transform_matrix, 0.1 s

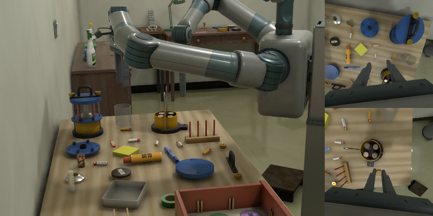R 481 -56 150, 0 -1 -100, 29 -96 0, 21. L 639 201 251, -1 -1 -100, 74 -68 0, 58. Base. Camera -195 1785 688, 37 -88 -30, -92 -38 -3
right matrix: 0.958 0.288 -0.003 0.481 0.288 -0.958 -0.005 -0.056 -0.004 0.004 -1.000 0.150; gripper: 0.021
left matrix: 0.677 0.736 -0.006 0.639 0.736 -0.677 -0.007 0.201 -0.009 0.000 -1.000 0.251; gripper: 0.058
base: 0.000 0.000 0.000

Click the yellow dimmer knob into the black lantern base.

right matrix: 0.955 0.296 -0.005 0.462 0.296 -0.955 0.005 -0.012 -0.004 -0.006 -1.000 0.107; gripper: 0.000
left matrix: 0.710 0.704 -0.001 0.680 0.704 -0.710 -0.003 0.272 -0.003 0.001 -1.000 0.250; gripper: 0.052
